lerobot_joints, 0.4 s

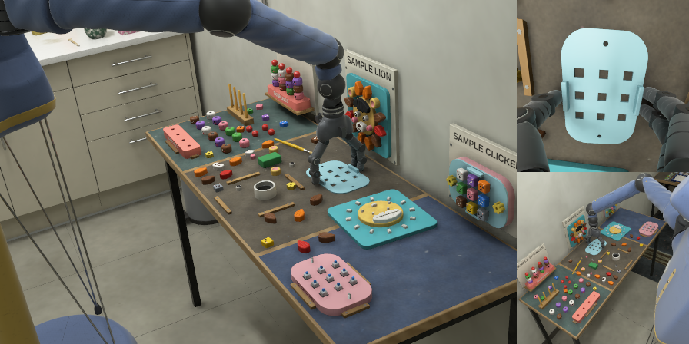R joints 88 65 -119 78 -59 5 121, 707 -710 823, 0 0 -100, 96 -29 0, 122, tips 0 -74 177, 15 70 178, -15 70 178. Torso joints 822. Base. Camera -620 -1880 1735, 59 67 -45, 71 -70 -11
{"j1.pos": 88.0, "j2.pos": 65.3, "j3.pos": -119.1, "j4.pos": 78.0, "j5.pos": -59.5, "j6.pos": 4.9, "j7.pos": 121.3, "grip.pos": 80, "thumb_x.pos": 0.0, "thumb_y.pos": -73.9, "thumb_z.pos": 176.9, "index_x.pos": 15.2, "index_y.pos": 70.4, "index_z.pos": 178.1, "middle_x.pos": -15.2, "middle_y.pos": 70.4, "middle_z.pos": 178.1, "t1.pos": 822.2, "forward.pos": 0.0, "left.pos": 0.0, "turn_left.pos": 0.0}

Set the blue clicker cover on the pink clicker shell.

{"j1.pos": 88.0, "j2.pos": 65.3, "j3.pos": -119.1, "j4.pos": 78.0, "j5.pos": -59.5, "j6.pos": 4.9, "j7.pos": 121.4, "grip.pos": 68, "thumb_x.pos": 0.0, "thumb_y.pos": -53.2, "thumb_z.pos": 178.9, "index_x.pos": 15.2, "index_y.pos": 54.9, "index_z.pos": 179.9, "middle_x.pos": -15.2, "middle_y.pos": 56.1, "middle_z.pos": 180.1, "t1.pos": 822.3, "forward.pos": 0.0, "left.pos": 0.0, "turn_left.pos": 0.0}
